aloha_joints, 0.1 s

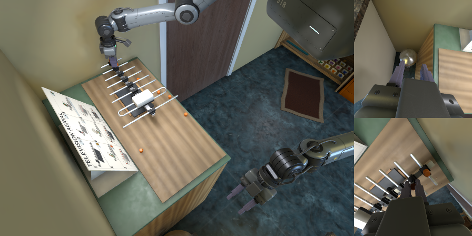R joints 33 20 20 43 -27 -79 16, 549 -512 147, 0 0 -100, -30 -95 0, 15. L joints -34 18 -2 123 4 -51 23, 371 317 207, 63 11 -77, 17 -99 0, 44. Torso joints 653. Base. Camera 642 371 967, -25 -48 -84, -91 42 4
[-0.598, 0.319, -0.026, 2.153, 0.066, -0.884, 0.394, 0.46, 0.571, 0.356, 0.356, 0.747, -0.469, -1.386, 0.273, 0.16, 0.653, 0.000, 0.000, 0.000]

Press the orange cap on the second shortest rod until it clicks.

[-0.597, 0.319, -0.027, 2.152, 0.066, -0.884, 0.394, 0.46, 0.579, 0.358, 0.353, 0.738, -0.465, -1.383, 0.271, 0.14, 0.653, 0.000, 0.000, 0.000]
